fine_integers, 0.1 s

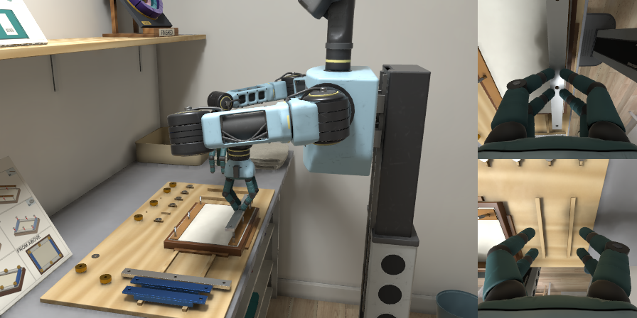R 422 -275 940, 0 0 -100, 0 -100 0, 64, tips 19 -40 131, 19 40 131, -19 40 131, -19 -40 131. L 298 -17 916, -4 2 -100, -100 1 4, 6, tips 19 11 131, 19 -11 131, -19 -11 132, -19 11 131. Base. Camera 56 1143 1403, 20 -94 -29, -98 -21 0
42221,-27479,94044,-31373,-7,13,6365,1858,-3999,13116,1857,3986,13120,-1857,3989,13102,-1857,-3986,13103,29837,-1714,91635,22008,-22186,-595,610,1856,1081,13087,1857,-1149,13145,-1857,-1130,13158,-1857,1090,13139,0,0,0

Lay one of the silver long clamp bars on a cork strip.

42220,-27465,94048,-31380,-8,12,6393,1858,-3943,13135,1857,3943,13149,-1857,4059,13127,-1857,-4057,13128,29268,-1702,91537,21901,-22081,-1059,5,1858,-603,12219,1857,1449,11660,-1857,1479,11684,-1857,-1393,11683,-1,-8,2
